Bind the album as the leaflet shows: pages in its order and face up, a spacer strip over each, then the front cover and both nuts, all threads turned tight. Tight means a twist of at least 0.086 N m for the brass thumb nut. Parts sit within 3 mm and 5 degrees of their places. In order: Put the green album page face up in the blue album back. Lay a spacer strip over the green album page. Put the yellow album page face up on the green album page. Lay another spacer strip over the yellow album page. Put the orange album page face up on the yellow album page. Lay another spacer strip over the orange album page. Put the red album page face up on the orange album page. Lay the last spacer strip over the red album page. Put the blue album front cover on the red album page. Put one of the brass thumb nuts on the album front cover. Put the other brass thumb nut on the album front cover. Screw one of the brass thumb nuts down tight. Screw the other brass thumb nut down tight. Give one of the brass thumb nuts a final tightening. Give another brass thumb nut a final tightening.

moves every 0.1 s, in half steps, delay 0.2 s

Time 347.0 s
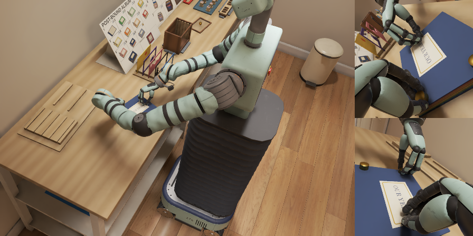C549 R501815541489591461401485494002t512532604i520546606m505547605e592776599 L471815523500600501448501415009t513472604i521450606m505452604e503747453

Rt501500500 Lt500480492i498513495m500506497
L500498500499504502500t501477491i497515494m500508496
L500498500499524502500
L501498498498540499500
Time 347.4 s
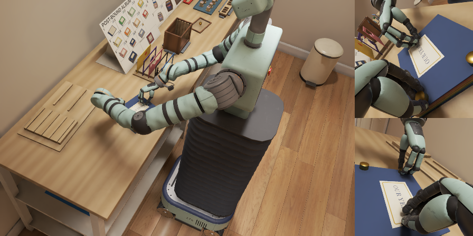C549 R501815541489591461401485494002t513532604i520546606m505547605e592776599 L471815523500600501445501416009t513472604i521450606m505452604e502746455

L500498500498530499500t500478491
hold
Rt499500500 L501498498t498481493i499514495m500505498
Lt498479491i499515494m500506497
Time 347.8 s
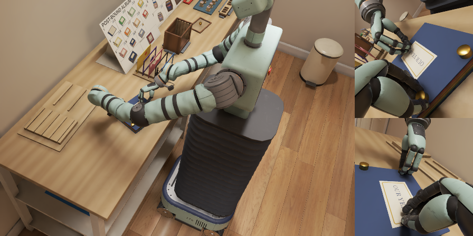C549 R501815541489591461401485494002t513532604i520546606m505547605e592776599 L471815523501600500429501429009t515472605i519449606m505452604e500744462

L501498498499504502500t498478491i498516494
L501498498499524502500m500507497
L501498498500540500500i496514495
Rm500507505 L500498500500530500500
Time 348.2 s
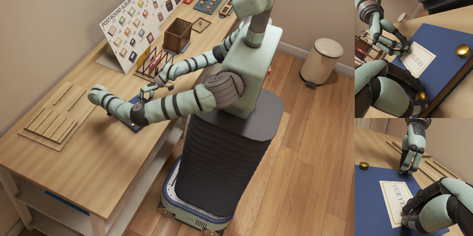C549 R501815541489591461401485494002t512532604i520546606m505547605e592776599 L472815523500600500427500432009t513472604i521450606m505452604e500744462

hold
hold
Lt504479491i497515494
L500498500500500500500
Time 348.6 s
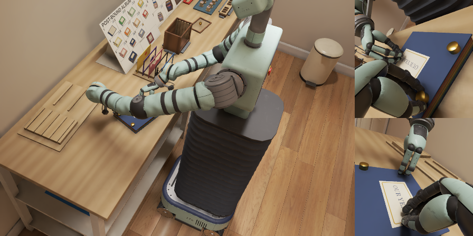C549 R501815541489591461401485494002t512532604i520546606m505547606e592776599 L472815523500600501416501446007t509471604i521450606m505452604e499742469

hold
Lt507480492
L501498498
Lt507483494i496513495m499505498
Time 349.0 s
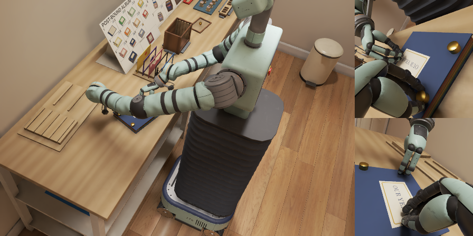C549 R501815541489591461401485494002t512532604i520546606m505547606e592776599 L472815523500600501416501446005t508470603i522450606m505454604e499742470

Lt503493498i498505498m500502499
L500498497t500501500i500499500m500499500
L500496497499500502500
Lt500501500i500498500m500498500
Lt501502500i500498500
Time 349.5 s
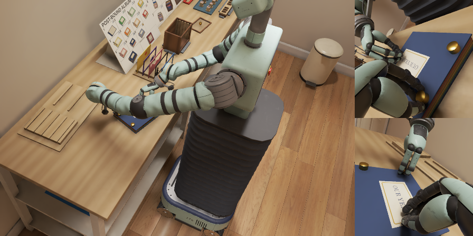C549 R501815541489591461401485494002t512532604i520546606m505547606e592776599 L472815523500600501416501446009t508471604i522448606m505452605e499742470

Lt501504500i500495500m500496500
Lt503507500i499493499m500492500
Rm500508504 Lt503505500i499496499m500491500
Lt503503500i499498499
